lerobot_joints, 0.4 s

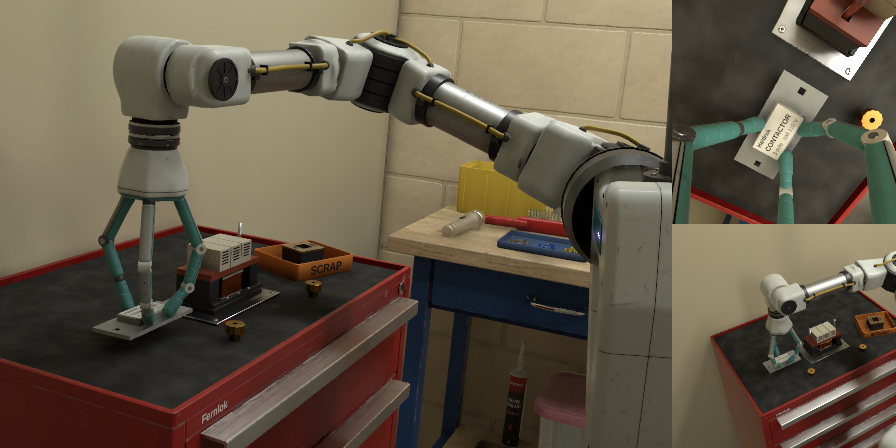R joints 115 28 -99 102 107 -87 -96, 587 -46 40, 0 0 -100, -98 20 0, 37, tips 0 -31 199, 18 13 197, -18 13 197. Torso joints 295. Base. Camera 154 866 392, 22 -95 -22, -97 -24 7
{"j1.pos": 114.5, "j2.pos": 27.6, "j3.pos": -98.6, "j4.pos": 101.5, "j5.pos": 107.0, "j6.pos": -87.5, "j7.pos": -96.1, "grip.pos": 21, "thumb_x.pos": 0.0, "thumb_y.pos": -30.7, "thumb_z.pos": 198.9, "index_x.pos": 17.7, "index_y.pos": 13.2, "index_z.pos": 197.4, "middle_x.pos": -17.8, "middle_y.pos": 13.0, "middle_z.pos": 197.3, "t1.pos": 294.8, "forward.pos": 0.0, "left.pos": 0.0, "turn_left.pos": 0.0}

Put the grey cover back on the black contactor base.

{"j1.pos": 114.5, "j2.pos": 27.6, "j3.pos": -98.6, "j4.pos": 101.4, "j5.pos": 107.0, "j6.pos": -87.5, "j7.pos": -96.2, "grip.pos": 13, "thumb_x.pos": 0.0, "thumb_y.pos": -17.0, "thumb_z.pos": 196.3, "index_x.pos": 12.9, "index_y.pos": 3.9, "index_z.pos": 195.5, "middle_x.pos": -13.2, "middle_y.pos": 4.3, "middle_z.pos": 195.4, "t1.pos": 295.6, "forward.pos": -0.1, "left.pos": -0.1, "turn_left.pos": 0.0}
